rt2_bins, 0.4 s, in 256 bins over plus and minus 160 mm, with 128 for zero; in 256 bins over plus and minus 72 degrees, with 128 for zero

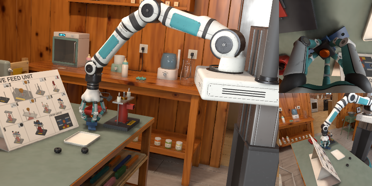R 637 -254 43, 0 0 -100, 97 25 0, 41, tips 0 -32 147, 28 -8 146, 9 25 143, -10 25 144, -28 -7 146. Camera 313 1421 565, 6 -97 -22, -99 -7 8

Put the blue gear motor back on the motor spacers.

0 124 127 176 128 128 118 213 128 128 128 128 128 128 130 127 129 127 127 129 129 126 128
